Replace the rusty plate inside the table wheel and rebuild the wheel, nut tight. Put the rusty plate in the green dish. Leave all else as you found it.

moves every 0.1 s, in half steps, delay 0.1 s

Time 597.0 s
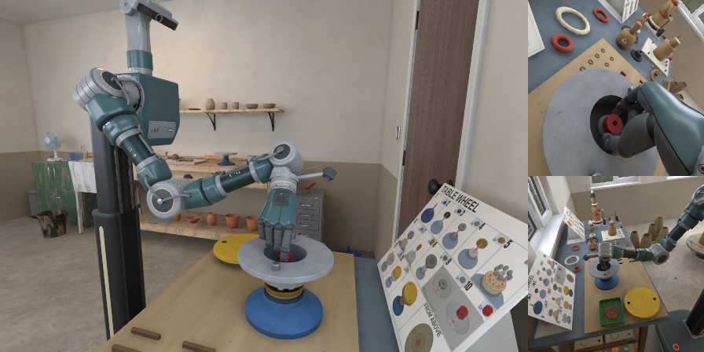C509 R513564380500600500488500401019t516523624i516570626m506545563r490543556l478542550e440544421

R501498503501394498500r500499505l500498504e415522412
R499500502500394500500i499500500m500500506r500499503l501499506
R498498499502394501500m500500506r500501504
R499498502503394499500l501499504e438486422
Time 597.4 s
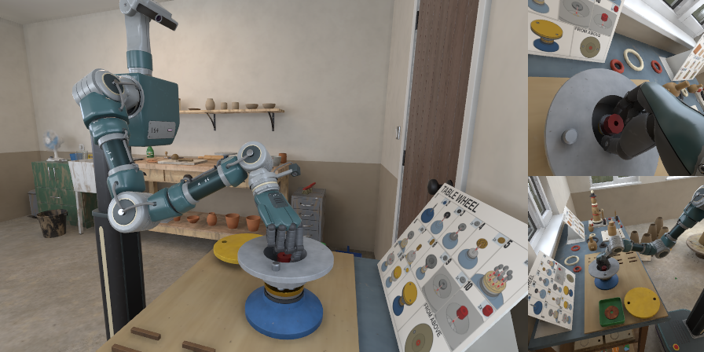C509 R513564381499600499559500419024t515520624i515574626m506543570r490541561l478540556e423549407

R500496500504394498500r500501503l500500502
R498496499504394498500m500500501r500500502
R499498497503394499500m500500501l500500501
R501498498503394499500r500499501
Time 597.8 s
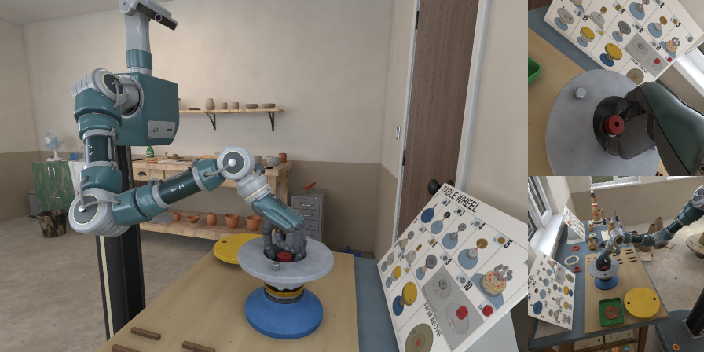C509 R513564381499600499598501481024t515520624i515574626m506543573r490541564l478539559e413545392

R501496498503394499500r500499501
R500496500504394498500e539456463
R498496499504406498500
R500496500503444499500r500500501
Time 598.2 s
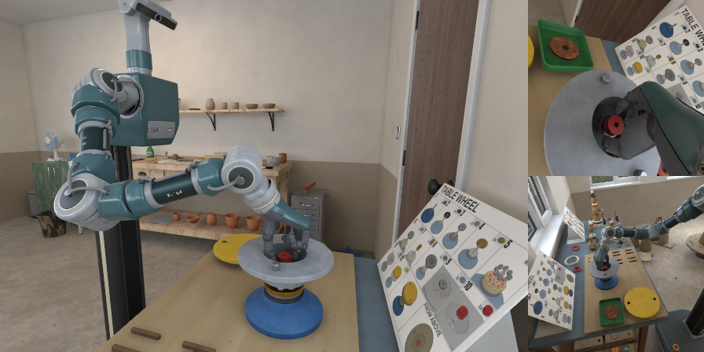C509 R513564381500600499585501552024t515520624i515574626m506543574r490540565l479539560e415536380

R500496500500480500500
hold
hold
R499498502500500500500
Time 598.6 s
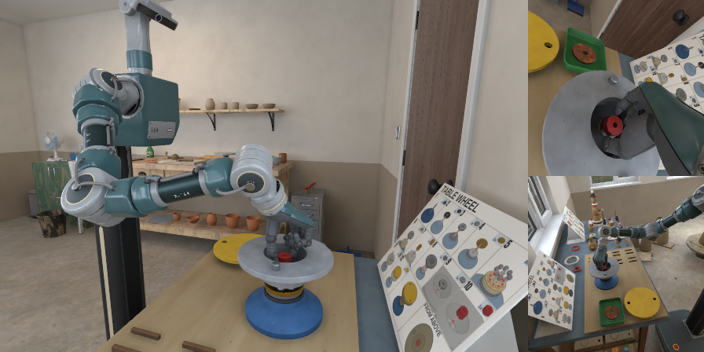C509 R513564381500600500575500566024t515520624i515574626m506543574r490540566l479539560e419533379

hold
R499498502t499504500i500494499
R497498501500504500500t499509500i500493499
R498498499500506500500t500510500i500494500
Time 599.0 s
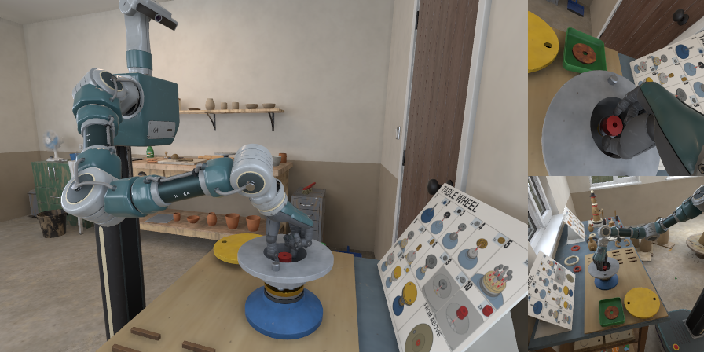C509 R513564381500600500575500566021t515522624i515571625m506543574r490540566l479539560e419533379

R500498500500512500500t500504500i500496500
R501498503498522499500
R501500503498542499500t502518494i503482494m500500498r500500498l500500498
R499500502500560500500t504534487i506469487m500500497r500500497l501500497
